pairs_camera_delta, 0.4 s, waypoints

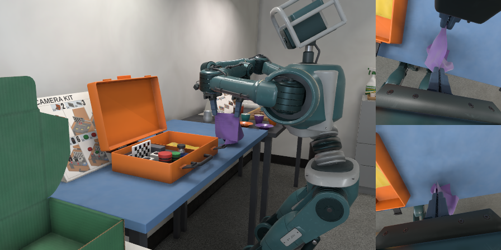R 127 -58 1547, 15 98 14, 42 -19 89, 2. L 227 -48 1510, -13 96 26, 42 -19 89, 2. Base. Camera 417, 1 -98 -21

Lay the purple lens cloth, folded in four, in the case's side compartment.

R: position x=-2 y=-36 z=-21 rotation rx=+0.6 ry=-0.3 rz=+1.4 grip=+1 | L: position x=-2 y=-35 z=-20 rotation rx=+0.5 ry=-0.1 rz=+0.8 grip=+1 | base forward=+0 left=+0 turn_left=+0.0
